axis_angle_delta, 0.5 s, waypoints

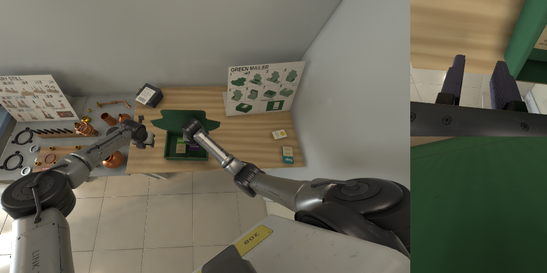R 477 -122 866, -1 -1 -100, -53 -84 1, 54. L 571 92 919, 0 0 -100, -55 -83 0, 34. Base. Head -31 69. Camera 208 -29 1654, 31 -19 -93, -52 -85 0

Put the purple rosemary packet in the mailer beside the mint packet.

right position: 0.0 0.0 -6.8; rotation: 0.49 -0.87 -0.07 0.4; gripper: 4.9
left position: -0.1 -0.1 -0.1; rotation: -0.76 0.64 -0.14 0.1
base: 0.0 0.0 -0.1
head: 0.2 -0.1
